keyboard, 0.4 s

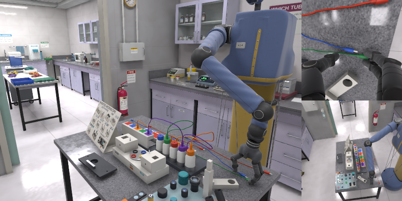R 479 663 939, -8 99 11, 61 13 -78, 69, tips 0 -48 176, 15 44 178, -15 43 178. Base. Camera 690, 0 27 96, 100 1 0

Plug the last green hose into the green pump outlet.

> d9 r3 s17 q1 x3 thumb 0 6 -8 index 0 -8 -12 middle 0 -10 -13
